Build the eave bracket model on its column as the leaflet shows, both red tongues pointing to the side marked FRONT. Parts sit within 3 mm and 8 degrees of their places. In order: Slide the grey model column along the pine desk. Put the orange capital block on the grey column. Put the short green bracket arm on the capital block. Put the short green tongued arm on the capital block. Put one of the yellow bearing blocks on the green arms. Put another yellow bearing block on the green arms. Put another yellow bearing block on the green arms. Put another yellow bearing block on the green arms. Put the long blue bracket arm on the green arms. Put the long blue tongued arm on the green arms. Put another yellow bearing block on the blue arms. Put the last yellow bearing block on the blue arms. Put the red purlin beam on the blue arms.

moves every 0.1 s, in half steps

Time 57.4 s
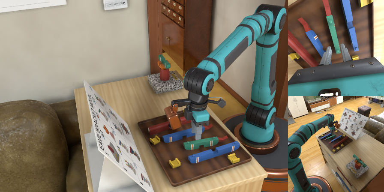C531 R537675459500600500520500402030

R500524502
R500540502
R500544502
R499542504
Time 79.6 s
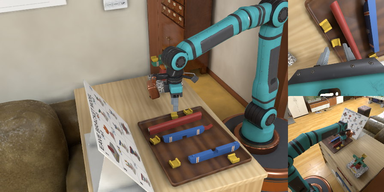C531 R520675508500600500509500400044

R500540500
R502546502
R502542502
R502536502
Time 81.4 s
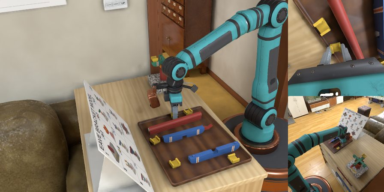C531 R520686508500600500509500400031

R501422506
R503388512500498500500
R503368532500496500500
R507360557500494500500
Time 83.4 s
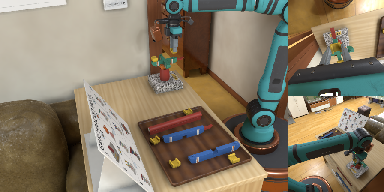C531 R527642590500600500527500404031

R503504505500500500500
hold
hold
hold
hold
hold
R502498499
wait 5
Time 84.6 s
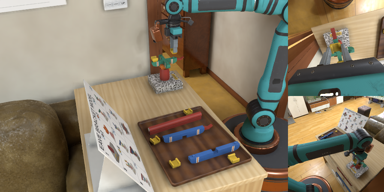C531 R527643591500600500527500404031

R502506501
R500514500
R500520500
R501518498
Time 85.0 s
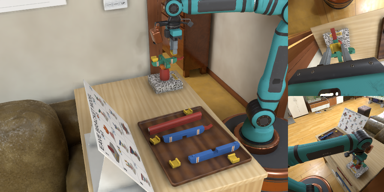C531 R527645591500600500527500404031

R502516499
R502514499
R502512501
R502510501
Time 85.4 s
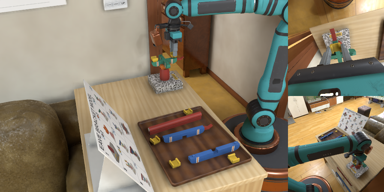C531 R527648591500600500527500404031

R502506501
R502504499
R502502499
hold
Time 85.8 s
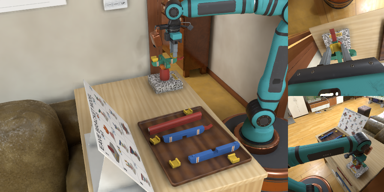C531 R527649591500600500527500404031

hold
R502498501
hold
hold
R502498501500500500513
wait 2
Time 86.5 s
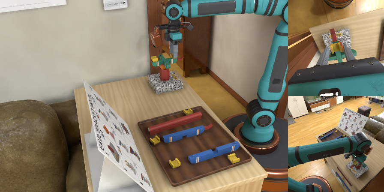C531 R527649591500600500527500404044

hold
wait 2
R502472499
R504448495
R501426475
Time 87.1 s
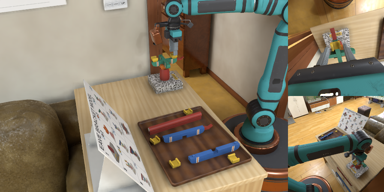C531 R527646591500600500527500404044

R500424448501496498500
R495440407501486496500
R493460373502474494500
R494480351502464492500
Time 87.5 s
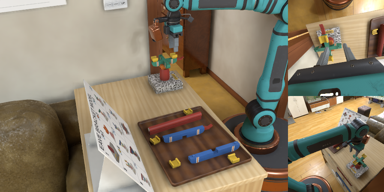C531 R525635575502600501536500407044

R494490343503458492500
R493496341503452493500
R494498341504448491500
R492502343505446491500
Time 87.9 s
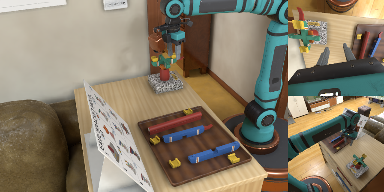C531 R524634552505600505557501418044

R493506342507444490500
R491508343508442491500
R491510342508440491500
R490514343509438492500
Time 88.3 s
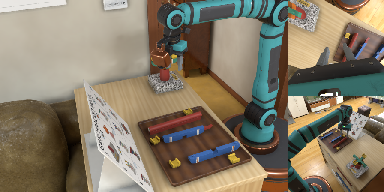C531 R522636526508599512580501441044

R489516344510438493500
R490520345510438494500
R489522345509438496500
R488526346509440496500
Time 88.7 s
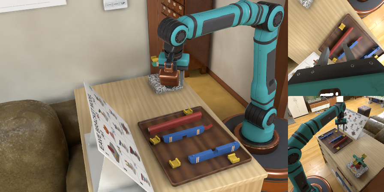C531 R520639500505598521596500473044

R488528347510440497500
R487534348510442498500
R487538351510444501500
R486546352510448502500
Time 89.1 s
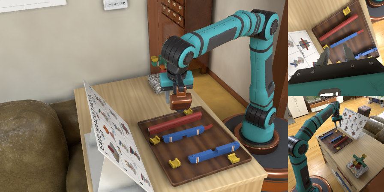C531 R517645471497596528599500510044

R486552355510452503500
R486562361508454501500
R487572368508460502500
R490580389504472501500
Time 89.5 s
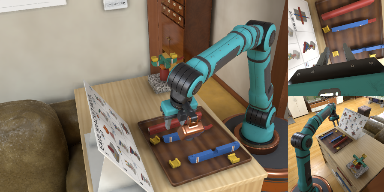C531 R515656448489594532594499535044

R494584409501484503500
R497580438
R499572461
R500556480
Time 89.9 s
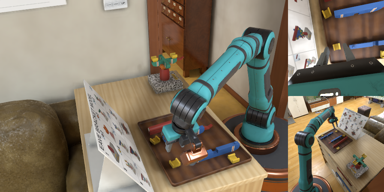C531 R514668437486594532592500540044

R499538493
R501520498
hold
hold
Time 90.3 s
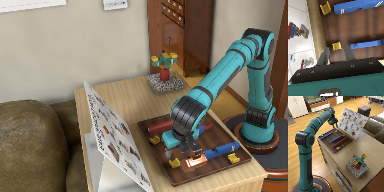C531 R514674436486594531592500540044

R501498503
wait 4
R500496504
hold
hold
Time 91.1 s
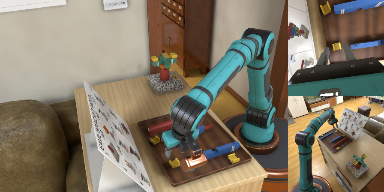C531 R514674436486594531592500540044

hold
R501496503
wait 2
R501512503
R501528503
R501544503
